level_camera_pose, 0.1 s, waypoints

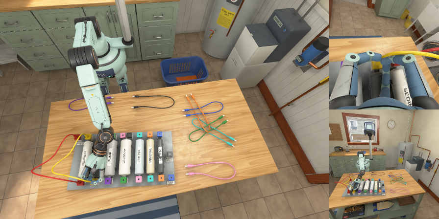R -325 844 14, -32 50 -80, -90 9 42, 0, tips 0 -14 135, 1 -1 129, -3 7 130. Base. Camera 937, 4 90 44, 100 -4 0
R419711254468550420410509542000t500500500i500500500m500500500 B500500500

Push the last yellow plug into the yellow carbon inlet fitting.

R419715254467551421410507542021t500525477i477489475m519483475
